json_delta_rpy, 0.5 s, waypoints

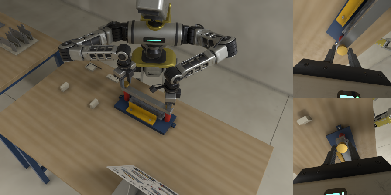R 326 -135 145, 0 0 -100, -78 63 0, 38. L 457 90 144, 0 0 -100, -100 4 0, 38. Base. Camera 1222 12 1119, -64 -3 -77, -6 100 1

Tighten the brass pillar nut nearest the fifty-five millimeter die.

{"right": {"position": {"x": 0.0, "y": 0.0, "z": -0.1}, "rotation": {"roll": 0.0, "pitch": 0.0, "yaw": -0.9}, "grip": 0.00}, "left": {"position": {"x": -0.1, "y": 0.1, "z": 0.1}, "rotation": {"roll": 0.0, "pitch": 0.0, "yaw": -1.0}, "grip": 0.00}, "base": {"forward": -0.1, "left": 0.0, "turn_left": 0.0}}
